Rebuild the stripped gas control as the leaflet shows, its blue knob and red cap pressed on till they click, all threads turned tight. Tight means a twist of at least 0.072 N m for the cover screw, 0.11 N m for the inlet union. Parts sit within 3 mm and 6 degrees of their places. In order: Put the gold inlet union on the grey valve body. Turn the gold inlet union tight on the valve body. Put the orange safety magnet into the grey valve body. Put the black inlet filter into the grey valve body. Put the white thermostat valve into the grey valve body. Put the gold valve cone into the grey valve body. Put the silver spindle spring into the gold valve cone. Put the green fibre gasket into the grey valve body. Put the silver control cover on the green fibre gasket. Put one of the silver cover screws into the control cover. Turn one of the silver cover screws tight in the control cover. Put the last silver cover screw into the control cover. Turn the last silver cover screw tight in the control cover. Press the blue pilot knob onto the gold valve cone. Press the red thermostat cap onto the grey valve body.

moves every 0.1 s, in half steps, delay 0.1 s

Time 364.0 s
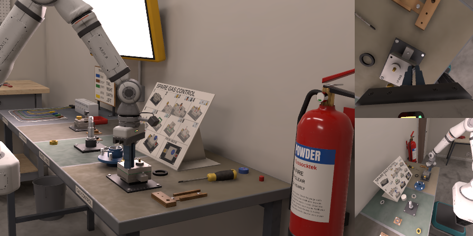C511 R465603573500600500448500415007e407472572

R500500500500620500500
R500500500502620500500
R500500500502620500500
R500500500500620500500
R500500500500618502500
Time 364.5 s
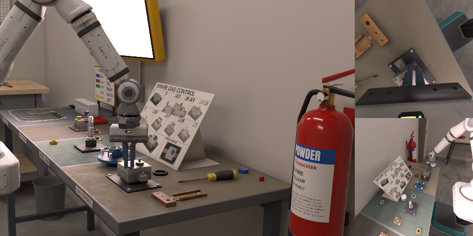C511 R465603573500600500401500511007e407472572

R500500500502620502500
R500500500500620500500
R500500500500620500500
R500500500500620500500
R500500500500620500500
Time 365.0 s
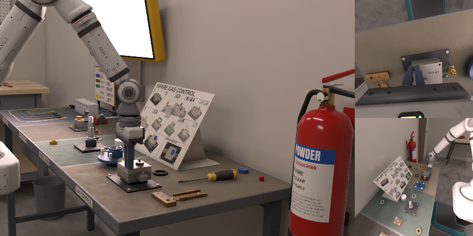C511 R464603573500600500467500594007e407472572

R500500500502620500500
R500500498502620500500
R500500498500620500500
R500500498500618500500
R500500498500618500500
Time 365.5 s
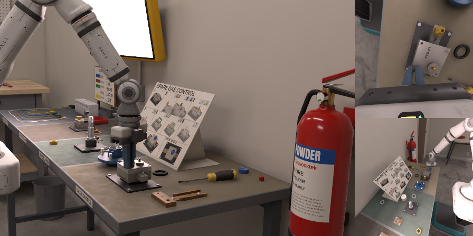C511 R464603574500600500571500571007e407472572

R500500498500620500500
R500500498500620500500
R500500498500620500500
R500500498500620500500
R500500498500620500500
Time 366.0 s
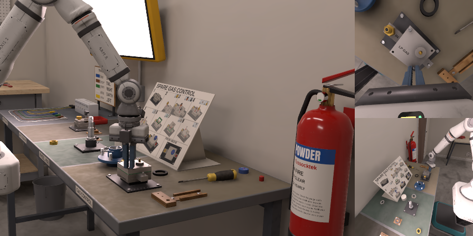C511 R465603574500600500594500467007e407472572

R500500498500620500500
R500500498502612500500
R500500498502570500500
hold
hold
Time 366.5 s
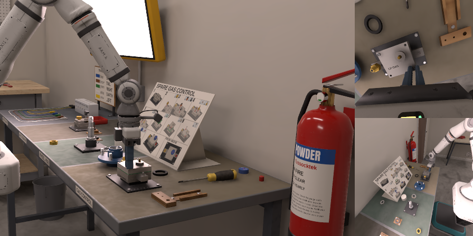C511 R465603573500600500526500403007e407472572

hold
R500500498498450500510
R500500498498402500507
R500500498500382500500
R500500500500380500500
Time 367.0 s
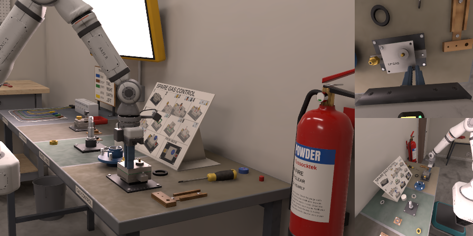C511 R465603573500600500556500417011e407472572

R500500500498382500500
R500498500498382500500
R500498500500382500500
R500500500500382500500
R500500500500382500500
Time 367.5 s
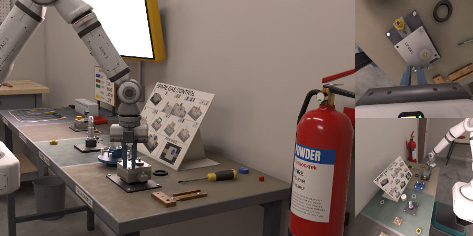C511 R465603573500600500599500514014e407472572

R500500500500382500500
R500500500500382500500
R498500500500382500500
R500500500500382500500
R500498500500382500500
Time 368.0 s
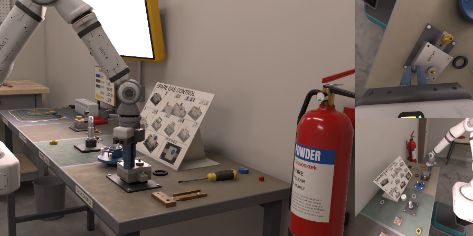C511 R465603573500600500531500595014e407472572

R500500500500382500500
R500500500500382500500
R500500500500382500500
R500498500500384498500
R500500500500384498500
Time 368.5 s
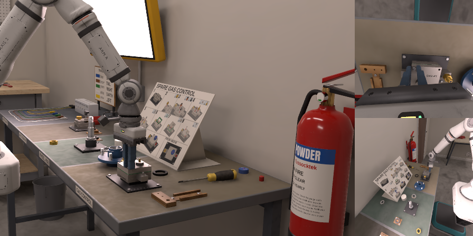C511 R465603573500600500429500571014e407472572

R498500500500382500500
R500500500498382500500
R500500500500382498486
R500500500500382500500
R500498498500398500500
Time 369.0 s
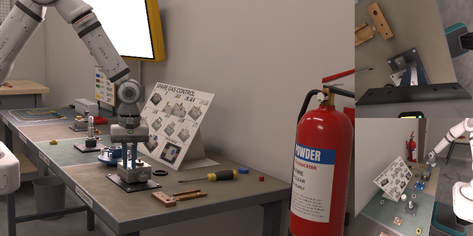C511 R465603574500600500405500469014e407472572

R500500500500476500500
R500500500500562500500
R500500500500602500500
R500500500500610500500
R500500500500610500500
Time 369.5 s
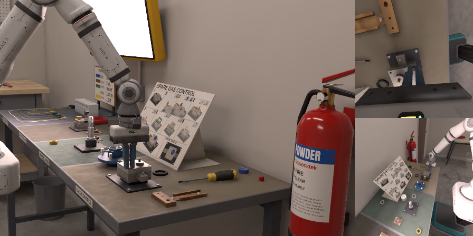C511 R465603573500600500405500469007e407472572

R500500500500610500500
R500500500500610500500
R500500500500612500500
R500500500500612500500
R500500500500610500500
